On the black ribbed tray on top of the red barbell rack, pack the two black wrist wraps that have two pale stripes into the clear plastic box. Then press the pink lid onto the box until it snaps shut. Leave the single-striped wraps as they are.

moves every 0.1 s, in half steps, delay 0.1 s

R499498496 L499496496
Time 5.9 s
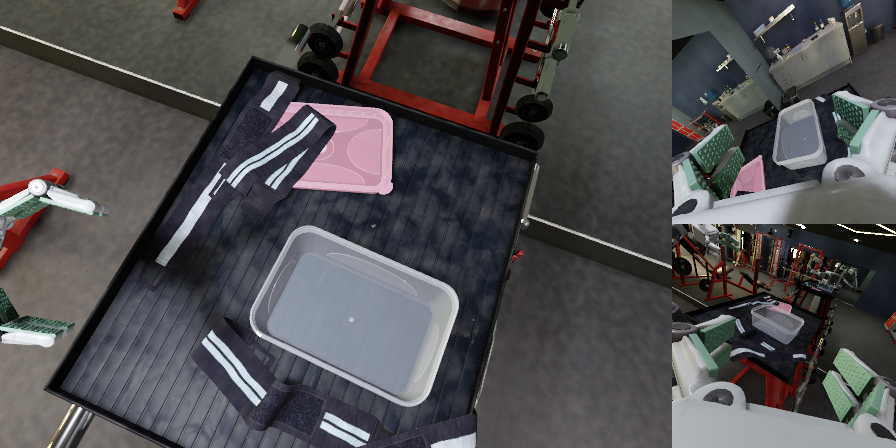C568 R515604144499528596600503500112e555672050 L439600278594529483475529408112e343653228

L505510491500502503500e505512509
L515534480497504510500e512530521
R498498497 L528560471496508518500e515540526
L539578462494510525497e510524515
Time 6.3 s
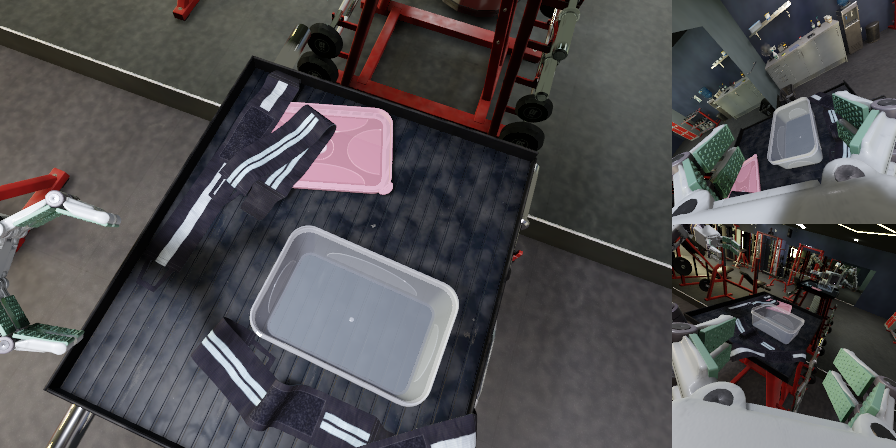C568 R515604144499528596600503500112e555672050 L441605276592533481472526408112e344656229

L542588457495512529500e501502502
L543592454495512529480e498494497
L543590454495512529500e498482497
L541592455495512529472e498480501
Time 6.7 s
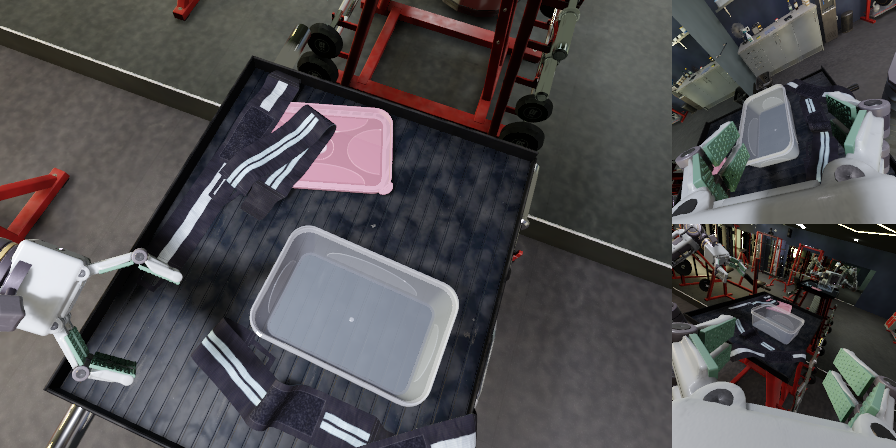C568 R515604144499528596600503500112e555671050 L451624268582550472460516410095e345658231

L539592459494512528500e502476506
L539598462494510525486e503482508
L534592468496508521500e502486506
L523592474498506517500e499490498
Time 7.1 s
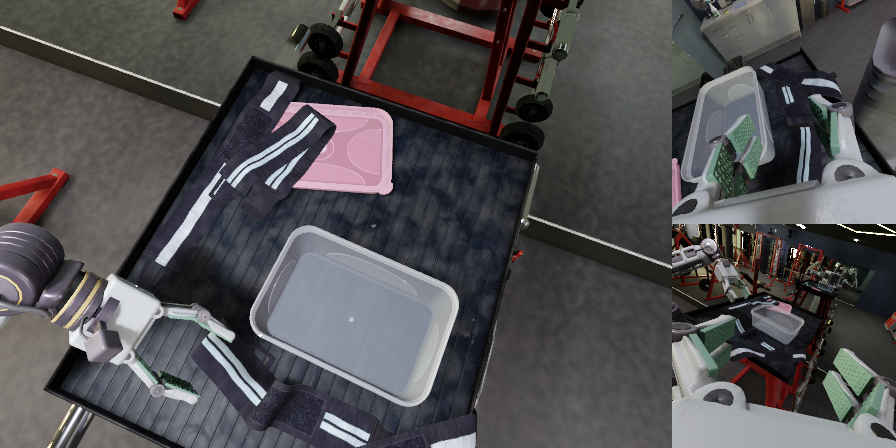C568 R515604144499528596600503500112e555671050 L459645260569563464451504413070e345655231

L515588480e496496488
L509586485501502504500e490502480
L504588489
L505586493
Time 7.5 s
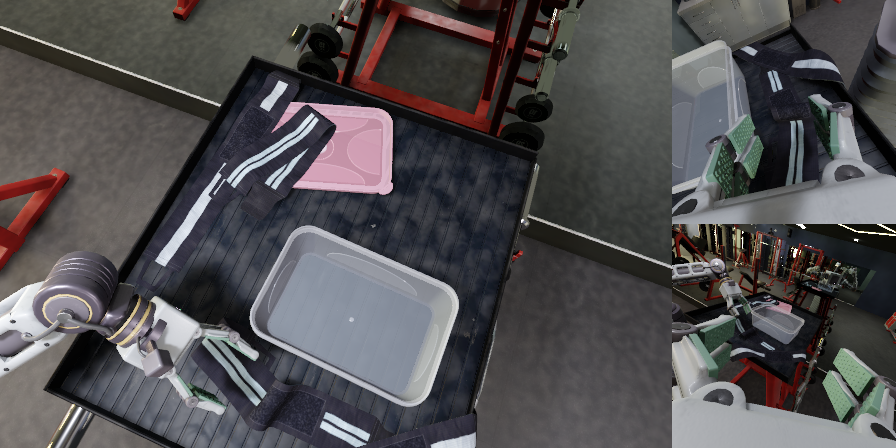C568 R515605144499528596600503500112e555671050 L463664256564567462448500414070e344654228

L503572495
L502556496
L499532496
hold
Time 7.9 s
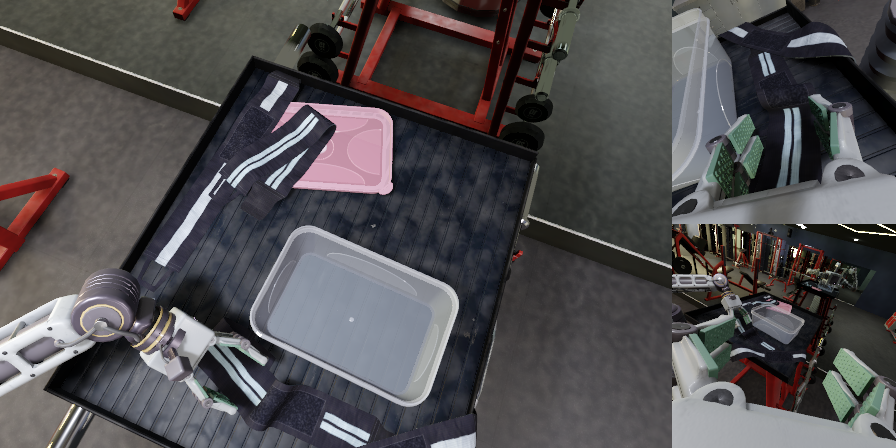C568 R515604144499528596600503500112e556671051 L464679256564567462448500414070e342654225

L498498497
hold
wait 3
L499494496
hold
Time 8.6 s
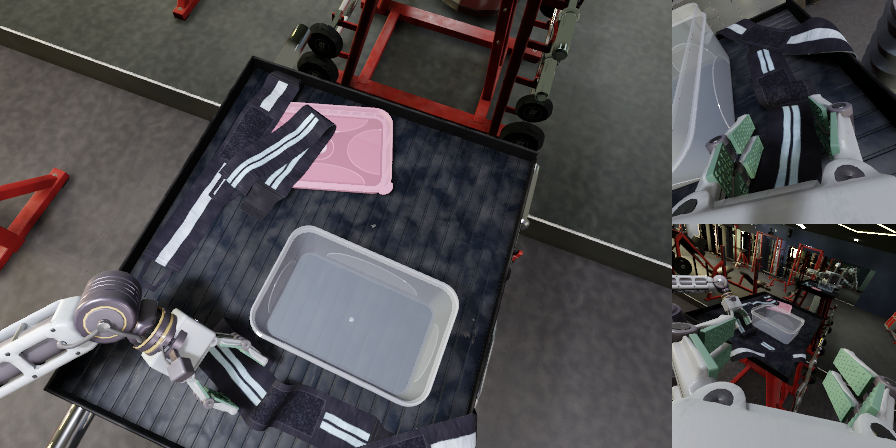C568 R515604144499528596600503500112e556671051 L464679256564567462449500414070e342654225

hold
hold
L498498497
L498504497
L498508497
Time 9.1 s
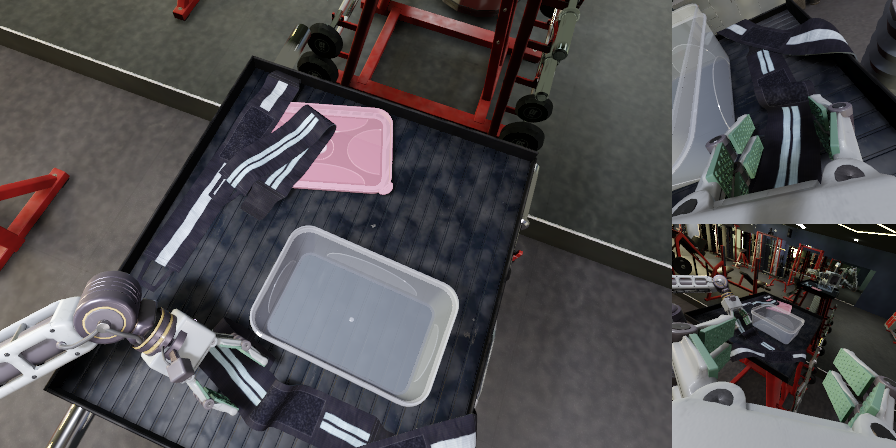C568 R515604144499528596600503500112e556671051 L464679256564567462449500414070e342654225

L499508498498500501500
L499506498
L499508498
L498508497
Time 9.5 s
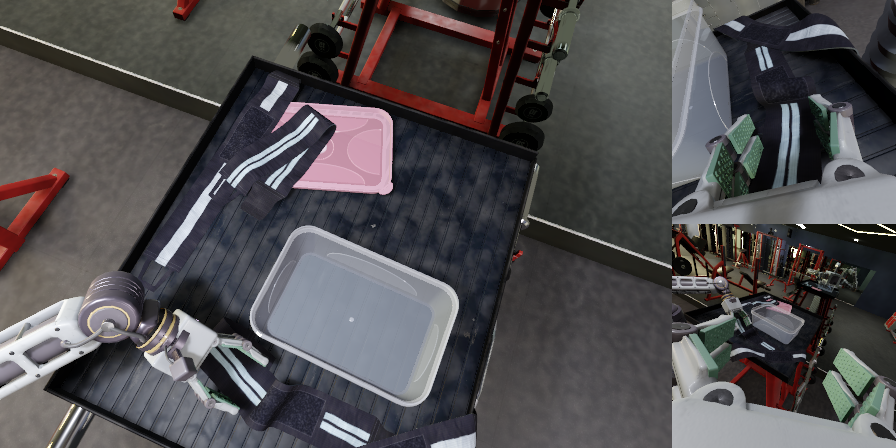C568 R515604144499528596600503500112e556671051 L464681256564567461449499414070e342654225

L498508497
L498506497e500508500
L499508498
L500506497
